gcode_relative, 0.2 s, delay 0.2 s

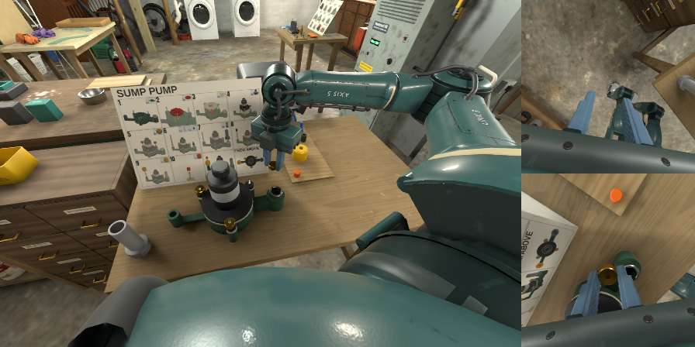R 403 -264 126, 0 0 -100, -90 -43 0, 25. L 339 391 265, -1 0 -100, 29 -96 0, 36. Base. Head -31 47. Camera 98 -41 486, 59 -35 -73, -51 -86 0

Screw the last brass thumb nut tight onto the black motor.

T1 G91 G1 X3.1 Y18.0 Z-6.0 A0.5 B0.2 C-0.6 S0.4
